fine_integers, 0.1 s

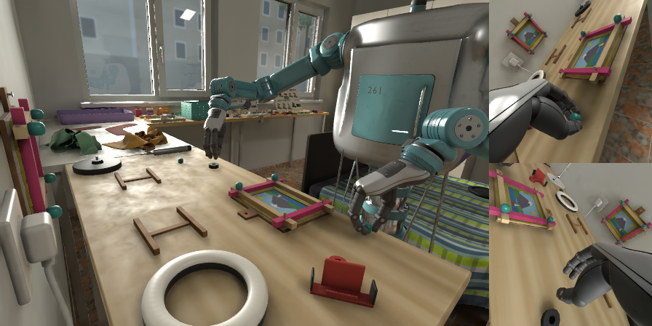R 523 -320 65, 0 1 -100, 81 59 0, 27, tips 15 26 124, 24 68 125, 7 68 125. L 465 148 23, 0 0 -100, -85 53 -1, 9, tips 15 -34 124, 24 -59 125, 6 -58 125. Base. Camera 923 337 275, -59 -75 -30, -79 61 4
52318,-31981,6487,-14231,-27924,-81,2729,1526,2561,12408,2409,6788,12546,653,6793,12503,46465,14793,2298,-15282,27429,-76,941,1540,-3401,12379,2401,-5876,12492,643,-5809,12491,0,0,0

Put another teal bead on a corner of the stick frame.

54442,-38125,6487,-15569,-27234,43,2767,1471,2591,12416,2407,6796,12545,650,6801,12499,46482,14893,4298,-15286,27424,-62,0,1671,-4227,12150,2301,-5376,12392,556,-5344,12305,1,-15,1
